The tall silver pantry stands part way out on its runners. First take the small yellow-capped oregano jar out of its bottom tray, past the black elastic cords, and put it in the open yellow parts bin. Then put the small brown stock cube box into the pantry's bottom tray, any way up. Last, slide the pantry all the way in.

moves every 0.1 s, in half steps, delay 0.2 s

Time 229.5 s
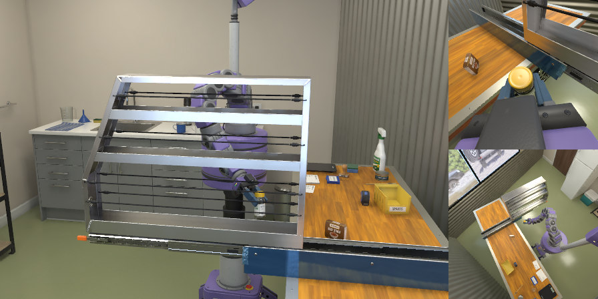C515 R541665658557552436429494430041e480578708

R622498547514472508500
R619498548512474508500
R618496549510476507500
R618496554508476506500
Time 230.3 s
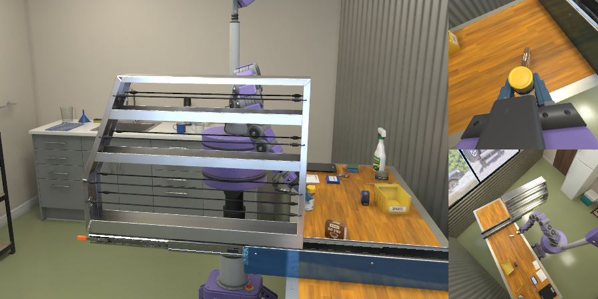C515 R594666679567570475462502407041e530567699

R610494561503480503500
R609494565502482501500
R607492564502482501500
R605492563502482501500
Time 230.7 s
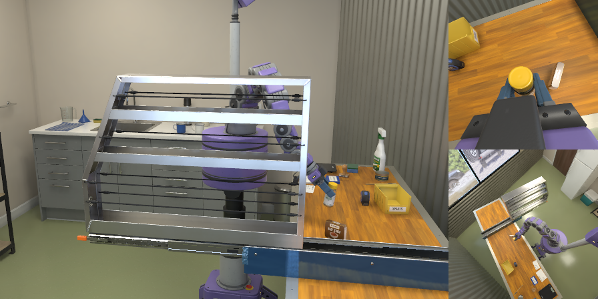C515 R619666691568573488478505403041e556564703

R604492565500482500500
R605492570498482499500
R605488570498482499500
R603488569499484497500
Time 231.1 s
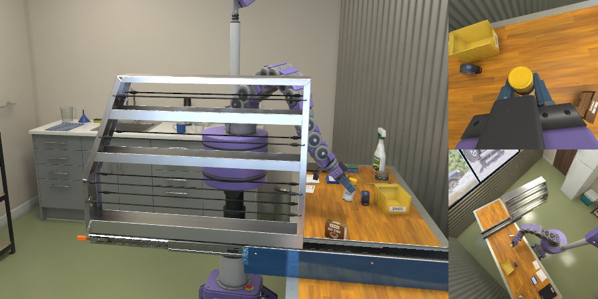C515 R645666707567574500494506400041e586563716

R601488572497484497500
R600488574497484497500
R598488573497486497500
R595490576498488495500
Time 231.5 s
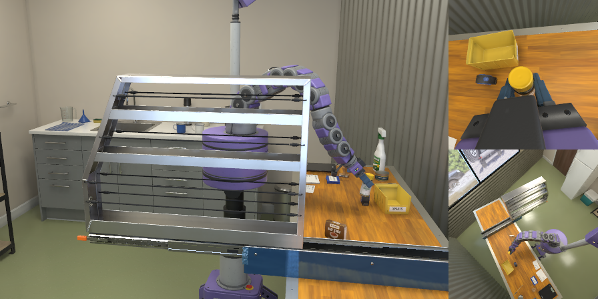C515 R666665721567574507505505400041e601564726

R595486576496486494500
R584488571496488494500
R570488558496492494500
R546492543495494496500
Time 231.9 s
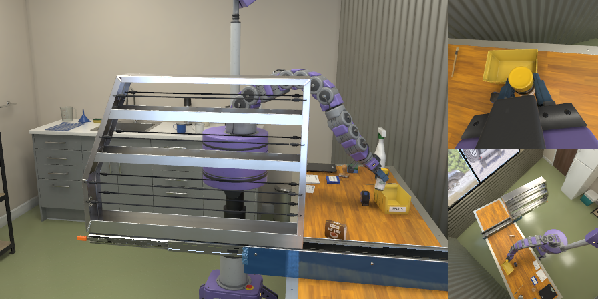C515 R687664737567573514517503401041e616567740

R528492526497496497500
R513492510
hold
R496494498
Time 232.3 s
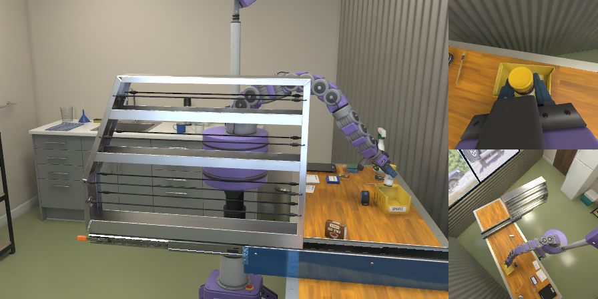C515 R700664748568571516522500403041e623569749

hold
hold
hold
R496494500
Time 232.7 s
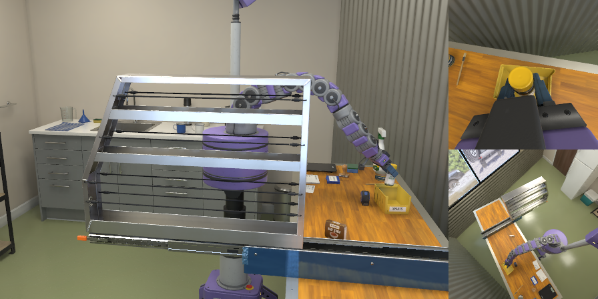C515 R700663748569571516522500403041e623569749

R493494501
hold
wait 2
R509508504
R521522507500502500500
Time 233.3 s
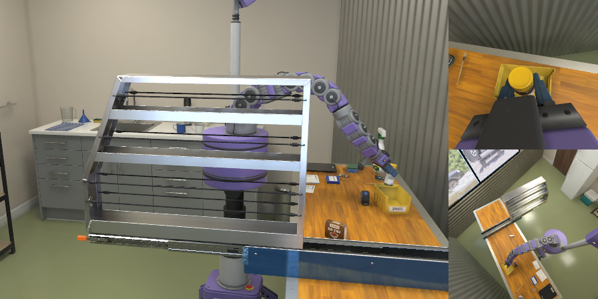C515 R700663748569571516522500402041e623569749

R524546509
R520564509501502498500
R513574506
R503574503
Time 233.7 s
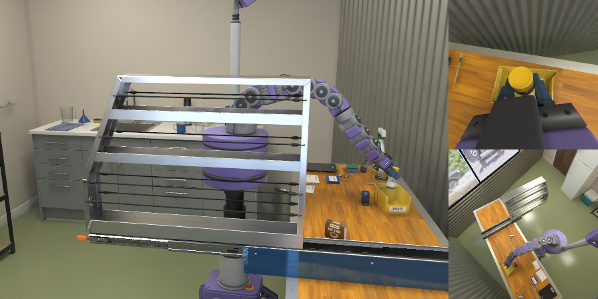C515 R704669749568571515522500402041e626576749

R499562502
R497546501498502499500
R495536502
R496524500500500500512
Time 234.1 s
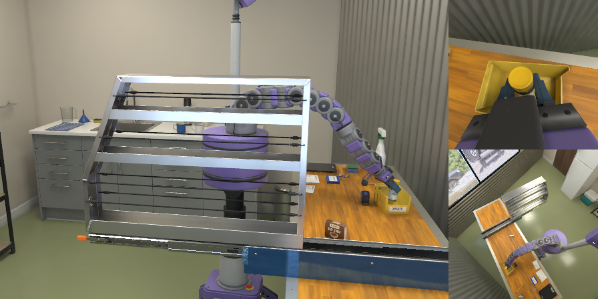C515 R707686749569571515521500402041e628594749

R496510500500500500500
hold
hold
hold
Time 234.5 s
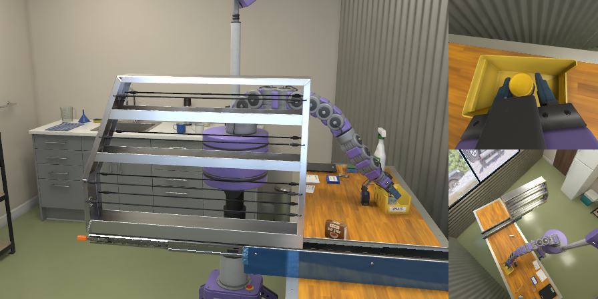C515 R707691749569571515521500402053e628597748

hold
hold
hold
R497498503
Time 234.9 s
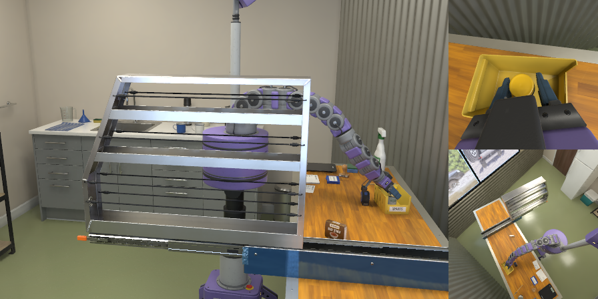C515 R706691749569571515521500402053e628597748

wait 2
R497496503
hold
R495494502
R491480500
R487460500
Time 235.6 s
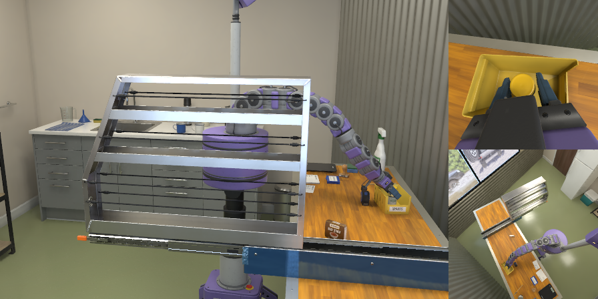C515 R706691750569571515521500402053e628597749

R480432500
R474412495500500500497
R458414481501506503500
R442430463504512506500
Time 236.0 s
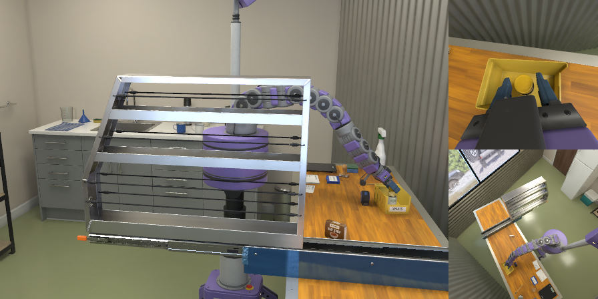C515 R704681749569571514520500402053e627588749

R424464439505520509500
R409496419506528511500
R401510413506532511500
R400510410504534511500
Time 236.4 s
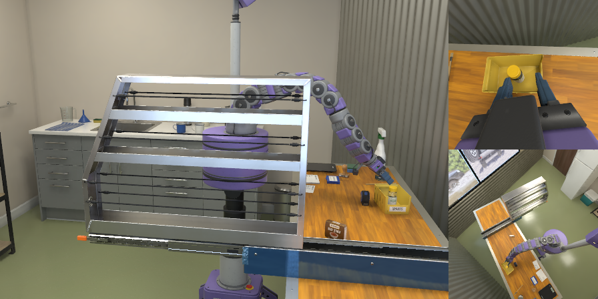C515 R690669738568573507507502400050e621572745

R396514415504534511500
R396512415504534511500
R395510417502534510500e433498445
R395508421501534507500
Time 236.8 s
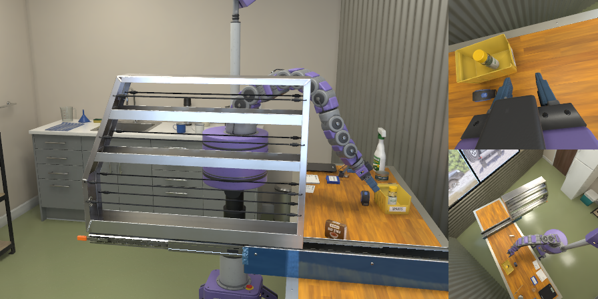C515 R669672719562578493482505402050e609568734

R394508425502536505500
R393508422499536506500
R394510425499534506500
R393508427498536504500
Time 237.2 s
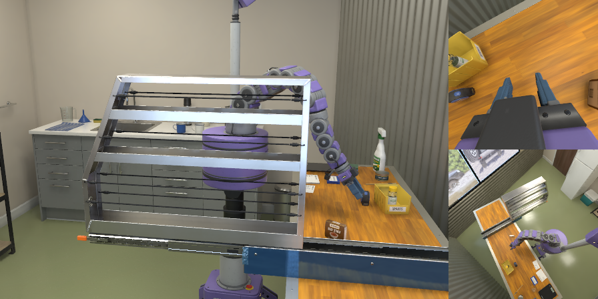C515 R646674701555581478456505410050e595567722

R390508428498536504500
R390508432498536504500
R400508439497532503500
R415508450497526503500
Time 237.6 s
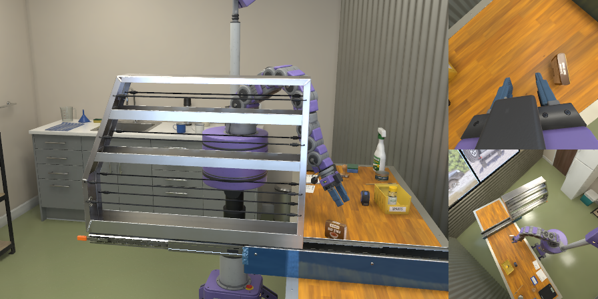C515 R623677684545582464434503425050e584566715

R439506465497520503500
R461502480497514501500
R482498492e507502503
Re511500505
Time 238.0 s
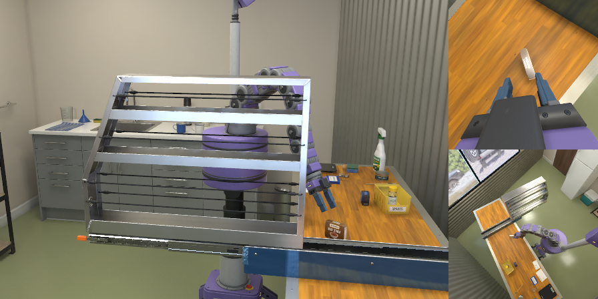C515 R607679675536582456422501437050e576568710

hold
hold
hold
hold
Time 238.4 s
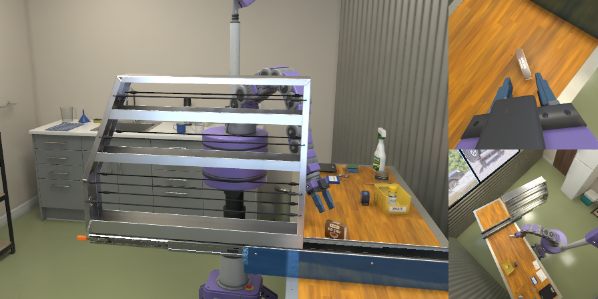C515 R606679674536582455421501439050e577568710

hold
R501496503
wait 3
R502508492500494500500
R506522483499488502500
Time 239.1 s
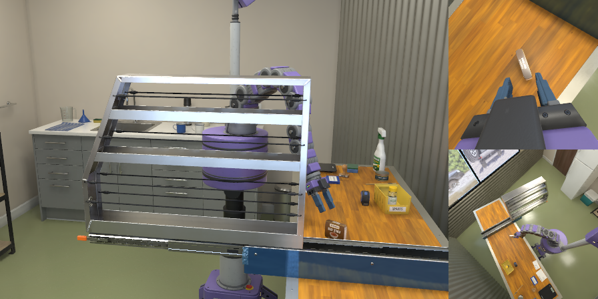C515 R606679674535582455421500439050e577568711

R509538471499482502500
R512546468500478500500
R513546471500484500500
R514542480
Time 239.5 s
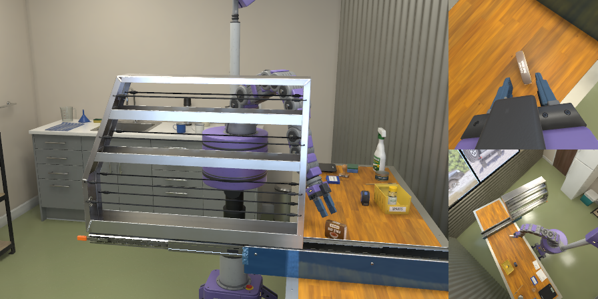C515 R608685670539582458426500432050e575574706

R516530485
R512524492
R507512499
hold
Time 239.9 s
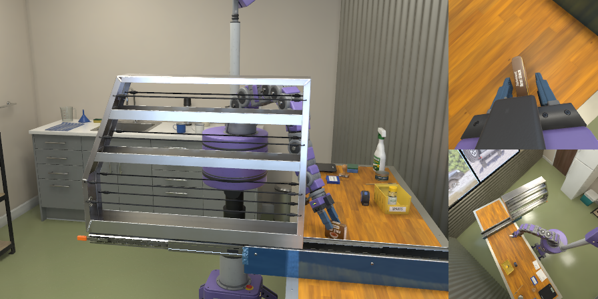C515 R612695663542582461432500427050e575586701

hold
R497496503498500499469
hold
hold
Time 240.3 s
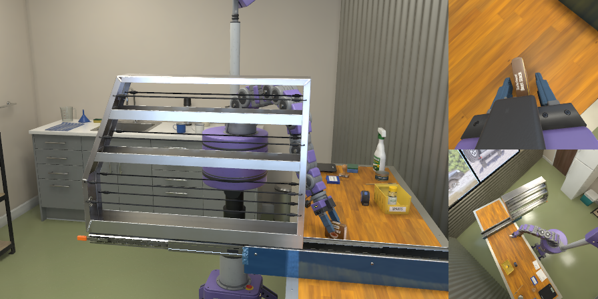C515 R613696663542582461431500427050e576587701

hold
hold
hold
R499494502
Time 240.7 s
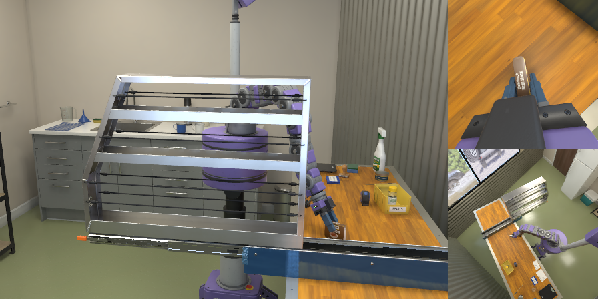C515 R613696663542582461431500427028e576587701

R499482502
R499468502
R498454504
R498448505
R498456505
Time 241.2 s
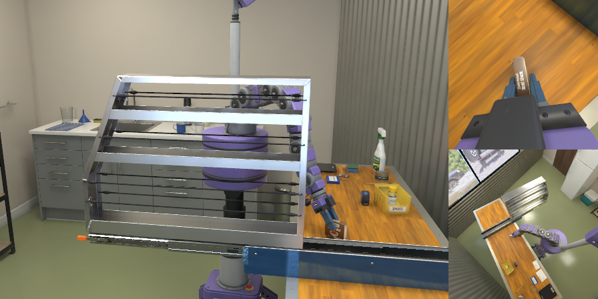C515 R613692663542582460431500427028e575581701

R498468504
R499482502
hold
hold
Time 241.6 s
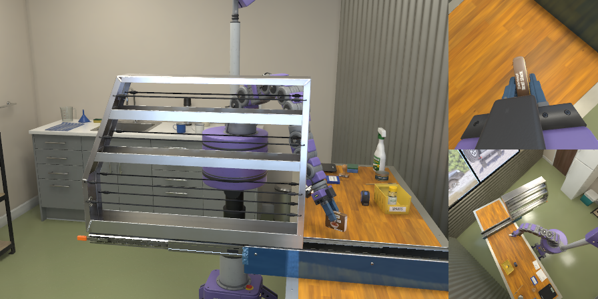C515 R613684663542582460431500427028e574575702

hold
R484494501498496504500
R463492499497490507500
R439488494492484512500
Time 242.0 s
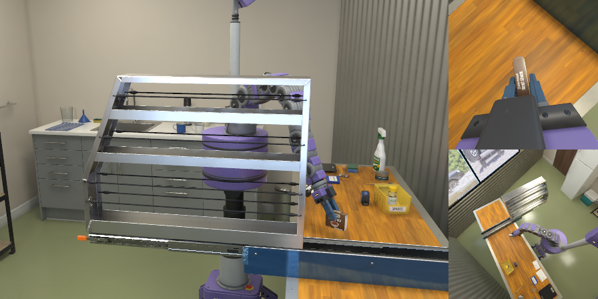C515 R613684663542582461432499427028e574575702

R419486489490478517500
R399484489487472523500
R382484488486468526500
R375482489486464526500
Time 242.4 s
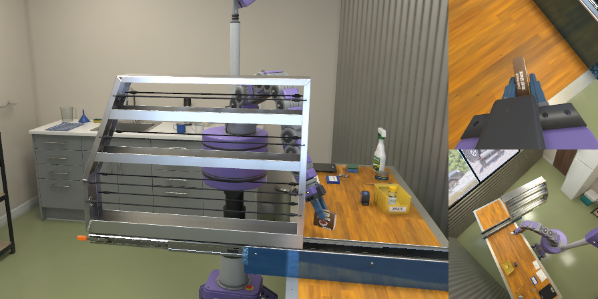C515 R595681660537584461446485417028e563570699

R375482489486464526500
R375482489485466528500
R376482492485466528500
R375482494485464528500
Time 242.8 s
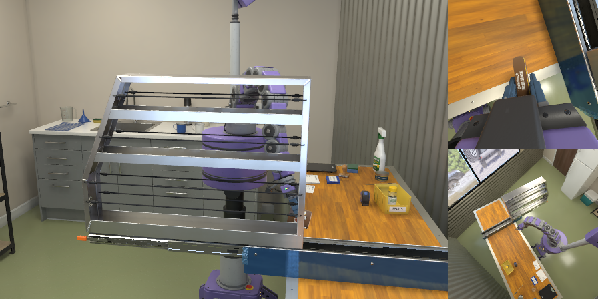C515 R568678657531587460475467409028e547565697

R375480494485466528500
R376480496485466528500
R376482498487466529500
R376482498489466530500
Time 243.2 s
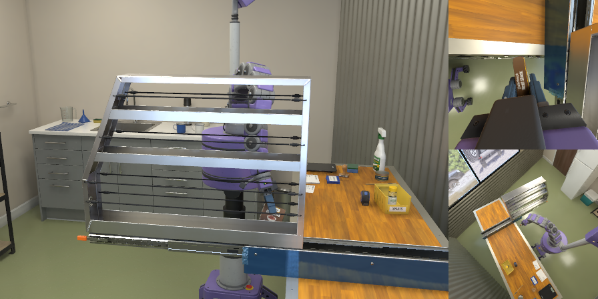C515 R540675655523588458508455411028e534562698

R376480498489466530500e450502513
R377480501489466530500e452504518
R376482507488466532500e448504518
R374482511490466533500e442504517
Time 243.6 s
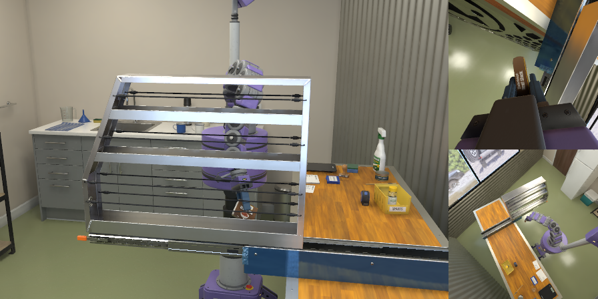C515 R516671655516589456537454420028e525561700

R374480511492466532500e428496513
R375476509492466532500e420492507
R372476510491466533500e415490512
R362474508494468537500e405486510
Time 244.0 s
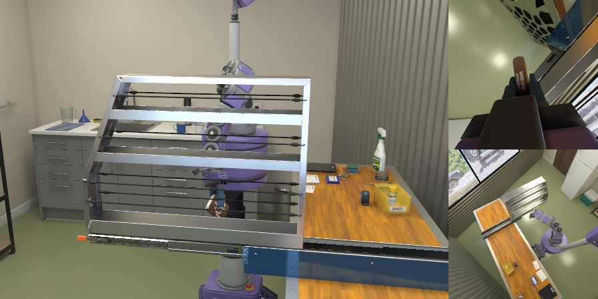C515 R489668656507588454567461437028e512561703

R367472507493468534500e405488516
R376470507491468533500
R382470508491468533500
R396474505492472532500
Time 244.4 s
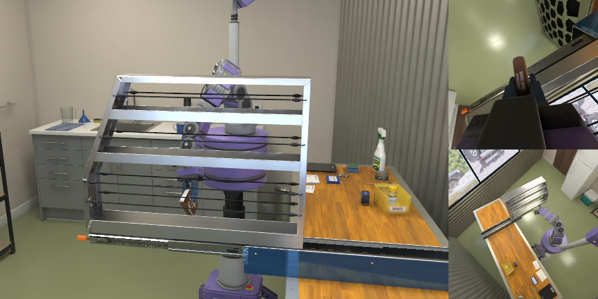C515 R461663658498587450589479459028e492558706

R416474501493478525500
R440482501494486517500
R462488500495490511500
R485490500497494507500
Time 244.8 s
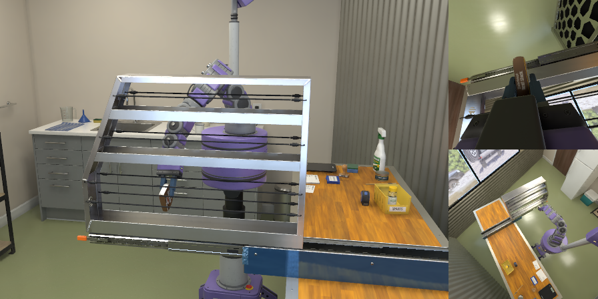C515 R439658659491583445598497478028e479559712

Re452468485
hold
hold
hold
